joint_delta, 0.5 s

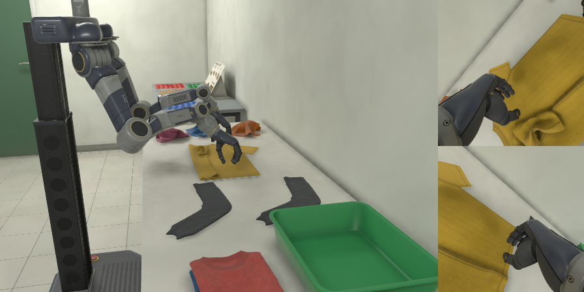R joints 45 42 -85 86 14 -62 46, 557 -159 860, 4 -1 -100, 100 -1 4, 23, tips 15 28 124, 21 66 125, 4 66 125, -13 66 122, -28 69 109. L joints -12 32 1 72 -1 -79 0, 564 103 863, -22 5 -98, -96 18 22, 36, tips 15 -22 125, 21 -72 126, 4 -72 125, -13 -73 121, -28 -75 109. Torso joints 649. Base. Camera 276 -1543 1377, 16 94 -31, 98 -18 -1

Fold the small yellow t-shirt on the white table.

R500500500499500500500500t500499499i500500500m500501500r500500500l500500500 L470373490706464496571501t500500500i500500500m500500500r500501500l500500500 B500500500
